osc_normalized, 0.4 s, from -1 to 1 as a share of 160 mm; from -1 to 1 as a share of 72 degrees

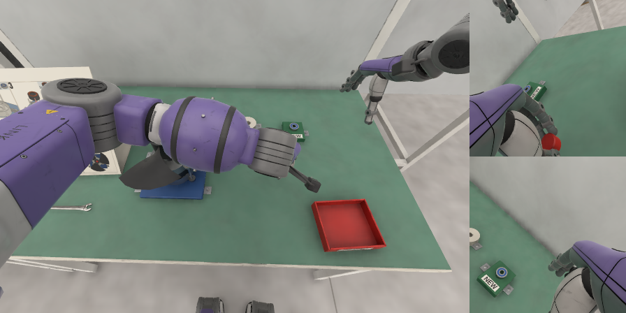R 528 -265 209, 0 0 -100, 97 23 0, 96, tips 15 -12 123, 21 106 124, 4 106 125, -13 107 122. L 396 -100 79, 0 1 -100, -89 45 0, 16, tips 15 -31 124, 24 -62 125, 6 -62 125, -10 -43 56. Base. Head 4 55. Camera 115 6 536, 57 4 -82, 8 -100 0

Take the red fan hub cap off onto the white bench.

[0.000, 0.000, 0.000, 0.000, 0.000, 0.000, -1.00, 0.000, 0.000, 0.000, 0.000, 0.000, 0.000, 0.000, 0.000, 0.000, 0.000, 0.000, 0.000, 0.000, 0.002, -0.294, 0.000, 0.002, 0.000, 0.98, 0.000, 0.000, 0.000, 0.000, 0.000, 0.000, 0.000, 0.000, 0.000, 0.000, 0.000, 0.000, 0.000, 0.000, 0.000, 0.000, 0.000]
